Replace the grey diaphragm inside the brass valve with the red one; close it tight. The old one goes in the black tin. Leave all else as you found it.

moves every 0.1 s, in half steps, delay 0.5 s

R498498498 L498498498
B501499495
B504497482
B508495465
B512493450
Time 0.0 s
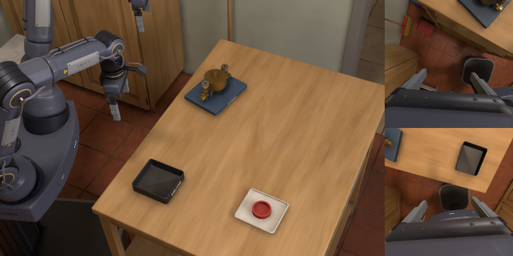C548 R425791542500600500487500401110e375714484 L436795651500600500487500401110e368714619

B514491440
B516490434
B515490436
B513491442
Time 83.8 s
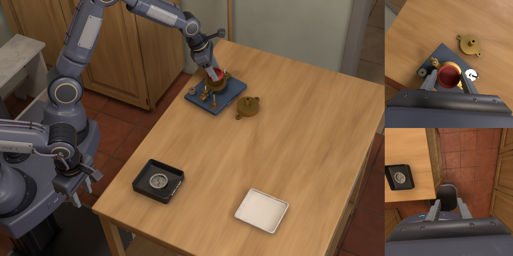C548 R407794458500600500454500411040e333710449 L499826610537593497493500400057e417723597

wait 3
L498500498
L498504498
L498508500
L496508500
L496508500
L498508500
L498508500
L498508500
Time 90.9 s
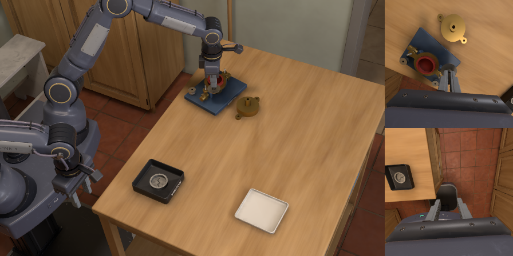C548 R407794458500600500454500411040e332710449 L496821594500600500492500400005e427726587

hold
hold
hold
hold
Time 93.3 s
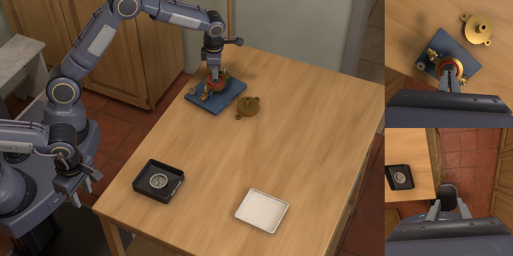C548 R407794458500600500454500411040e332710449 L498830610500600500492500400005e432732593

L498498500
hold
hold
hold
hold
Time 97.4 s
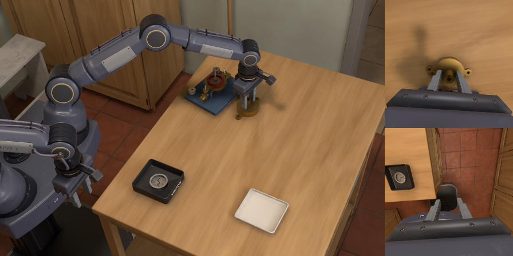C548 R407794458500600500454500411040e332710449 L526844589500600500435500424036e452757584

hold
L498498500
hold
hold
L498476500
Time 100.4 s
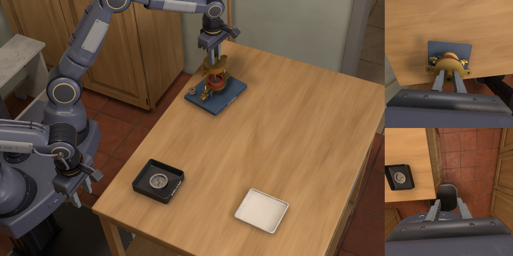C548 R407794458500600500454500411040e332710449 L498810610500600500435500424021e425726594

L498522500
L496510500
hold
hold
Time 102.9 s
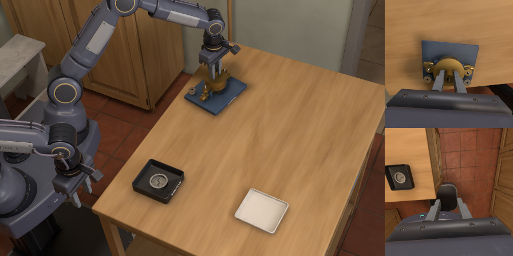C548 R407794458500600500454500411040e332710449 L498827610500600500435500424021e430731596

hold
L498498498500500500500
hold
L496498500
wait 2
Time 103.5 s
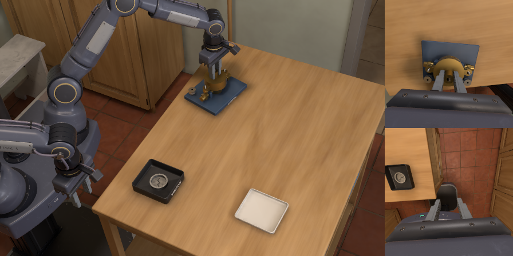C548 R407794458500600500454500411040e332710449 L498828610500600500435500424021e430732596

hold
L498478500
L496456500500496500500
L486446497500476500500
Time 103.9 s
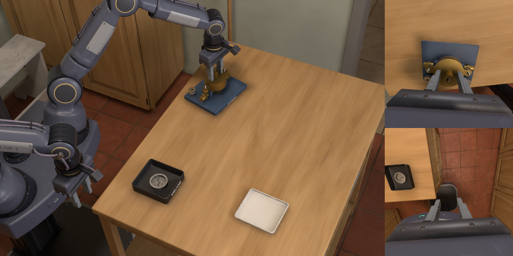C548 R407794458500600500454500411040e333710449 L498828610500600500435500424039e430732596

L477450494500452500500
L471466493500424500500
L467482491500402500500
L463494492500392500500
L461498492500392500500
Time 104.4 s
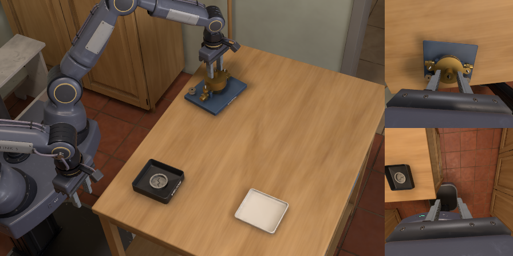C548 R407794458500600500454500411040e333710449 L498825610500600500435500424039e428730596

L459498492500390500500
L461498490500392500500
L463502490500392500500
L467504493498392500500
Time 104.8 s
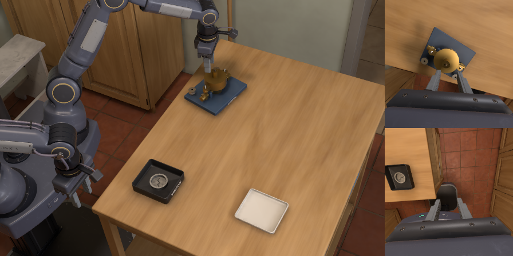C548 R407794458500600500454500411040e333710449 L492816609500600500484500401039e423724593

L471508493498390500500
L476514496500390500500
L482520496500392502500
L486526497500392502500
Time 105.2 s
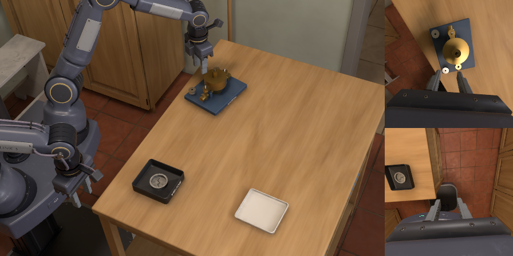C548 R407794458500600500454500411040e333710449 L484816607500600500560500420039e417720589

L492530499500394500500
L494530499500402498500
L496524500500422500500
L498516500500448500500
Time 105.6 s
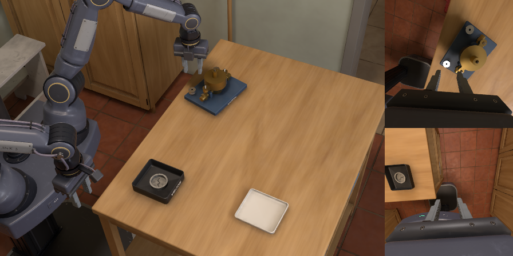C548 R407794458500600500454500411040e333710449 L479818606500600500598500478039e414718587

L498506500500476500500
hold
L498498500
hold
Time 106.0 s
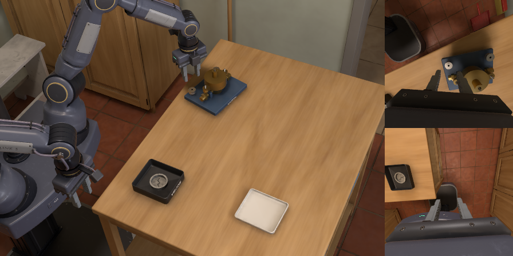C548 R407794458500600500454500411040e333710449 L476825605500600500579500561039e418719583

hold
hold
hold
hold
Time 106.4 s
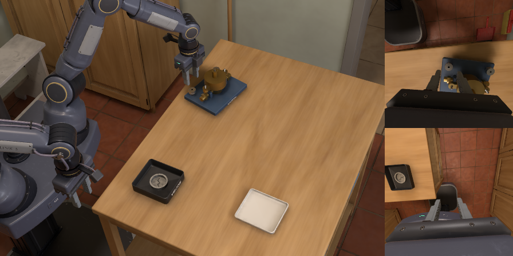C548 R407794458500600500454500411040e333710449 L476827605500600500562501578039e420719582

L496518500
L496538500
L498550500
L498550500500500498500
L498542500
L498526500
L498512498
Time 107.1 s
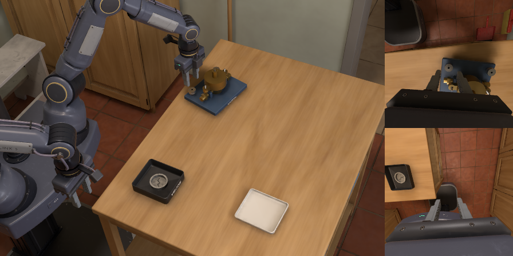C548 R407794458500600500454500411040e333710449 L476830605500600500563500578039e421720582

hold
hold
L498498500500498500460
hold
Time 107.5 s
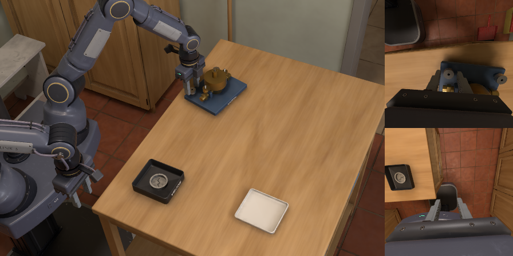C548 R407794458500600500454500411040e333710449 L476840605500600500563500578039e427724582

hold
hold
hold
hold
hold
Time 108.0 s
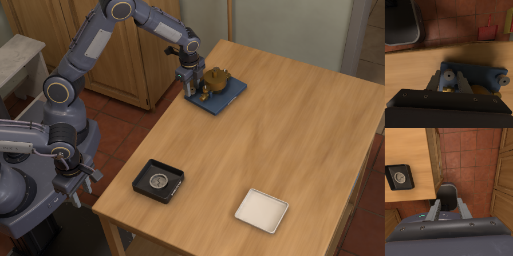C548 R407794458500600500454500411040e332710449 L476841605500600500563500578039e428725582

hold
L498478500
L498456500500496500500
L498432500500466500500e462472498
L498420500500432500500
L506420497500410500500
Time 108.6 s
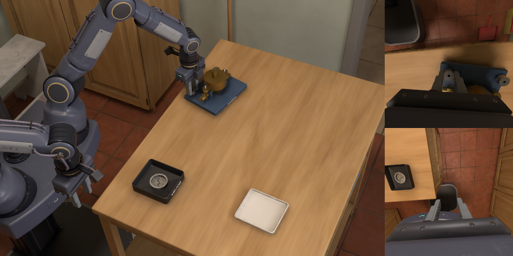C548 R407794458500600500454500411040e333710449 L476841605500600500562500578024e428725582

L517432492500404500500
L536458481500404500500
L551482475500408502500e551524427
L547496476500430502500e566540398
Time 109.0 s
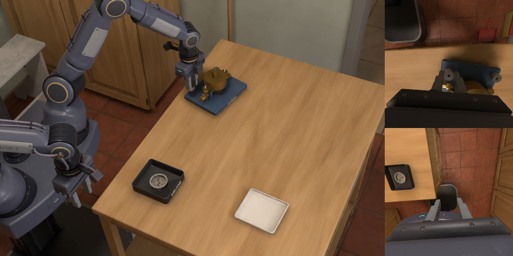C548 R407794458500600500454500411040e332710449 L476833605500600500554500584024e424721582

L534496483502456498500e554542403
R496498500 L517496494502478498500e530528443
L504496498e512512479
Le502502496
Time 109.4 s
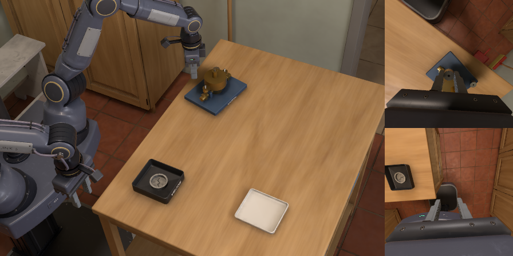C548 R407794458500600500454500411040e333710449 L479820604500600500497500600024e420718576

hold
hold
hold
hold
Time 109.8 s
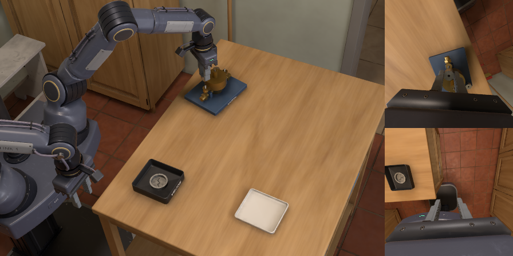C548 R407794458500600500454500411040e332710449 L489819599500600500452499588024e431726558

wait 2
L498510500e509510491
L498522500e518520482
L496526500e520522480
L496522502e517516486
L498512500e511510493
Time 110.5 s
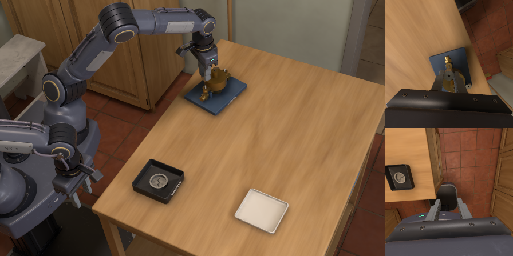C548 R407794458500600500454500411040e332710449 L489819600500600501452499588024e432726558

L498504500e504504498
Le500502500
hold
hold
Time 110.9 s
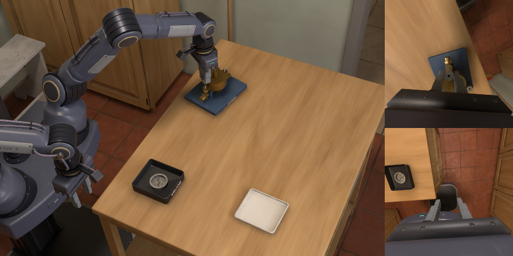C548 R407794458500600500454500411040e332710449 L489823600500600500452499588024e434729555

L498498500e505504494
L498500500e507508491
L498504500e509512489
L498506500e509514489
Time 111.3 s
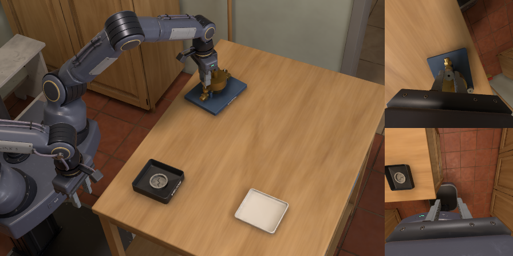C548 R407794458500600500454500411040e332710449 L489825600500600500452499588024e436730554

L498508500e509510493
L498508500e506506499
L498506500e504504500
L498506500e504504500
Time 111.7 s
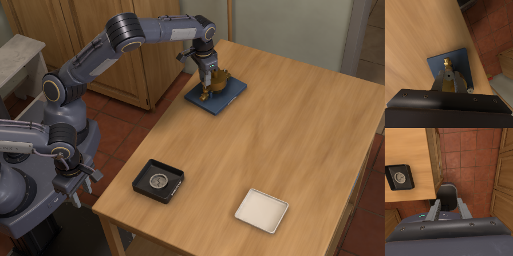C548 R407794458500600500454500411040e332710449 L489825600500600500452499588024e436731553

Le504504500
L498498500
hold
hold
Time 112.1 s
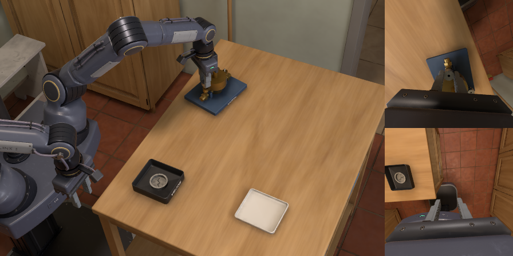C548 R407794458500600500454500411040e332710449 L489827600500600500452499588024e438733552

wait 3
L498498500498546500500
L498498500498594500500
L498498500498612500500
L498498500498612500500
L496498500498610500500
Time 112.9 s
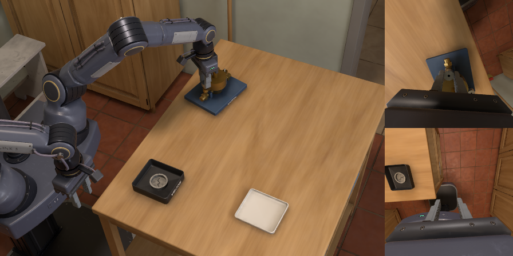C548 R407794458500600500454500411040e332710449 L489828600500600500452500588024e438733552

L496498500498614500500
L496498500498612500500
L496498500498612500500
L496498500498612500500
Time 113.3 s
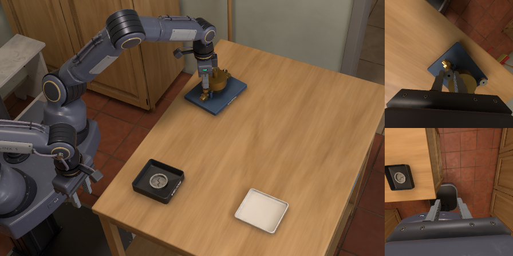C548 R407794458500600500454500411040e332710449 L489828600500600500505500600024e436730557

L496498500498612500500
L496498500500612500500
L496498500500612500500
L496498500500612500500
